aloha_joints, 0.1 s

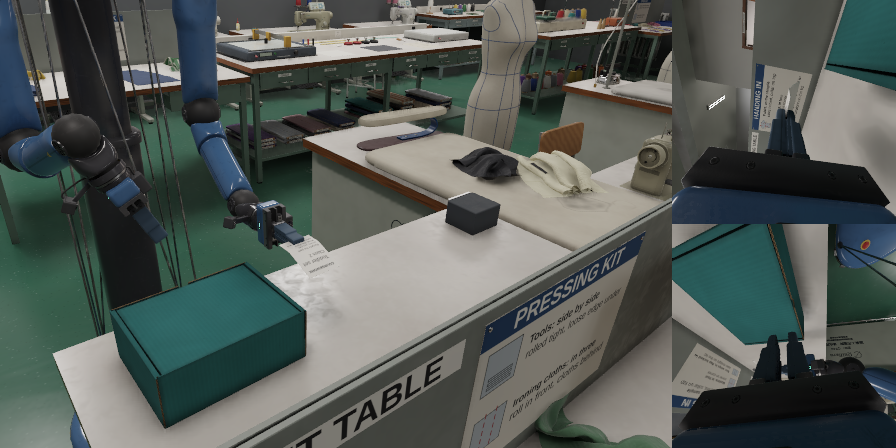R joints -11 -4 119 22 -96 -69, 438 -59 246, 21 43 -88, -98 10 -18, 14. L joints -5 -14 81 18 24 74, 527 199 188, 100 3 1, 1 0 -100, 0. Torso joints 841. Base. Camera 1329 -308 724, -71 54 -46, 59 80 3
[-0.095, -0.247, 1.418, 0.308, 0.425, 1.287, 0.00, -0.199, -0.063, 2.072, 0.392, -1.684, -1.209, 0.15, 0.841, 0.000, 0.000, 0.000]

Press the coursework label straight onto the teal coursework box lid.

[-0.088, -0.248, 1.418, 0.288, 0.424, 1.307, 0.00, -0.206, -0.062, 2.073, 0.387, -1.683, -1.203, 0.15, 0.841, 0.004, -0.026, 0.001]
